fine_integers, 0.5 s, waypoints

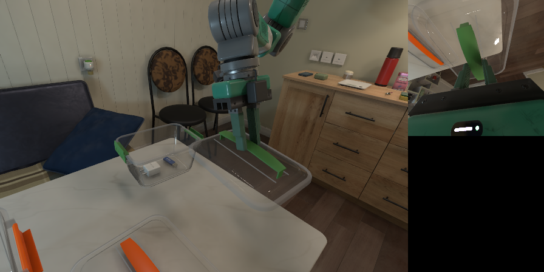R 251 19 213, 2 33 -94, -99 11 1, 28. Base. Camera 576 216 418, -63 -62 -48, -72 69 6
25097,1907,21310,-19215,21403,3451,2820,0,0,0

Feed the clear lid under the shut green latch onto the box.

25830,-8215,26582,-12601,26673,2139,0,-15,1,0
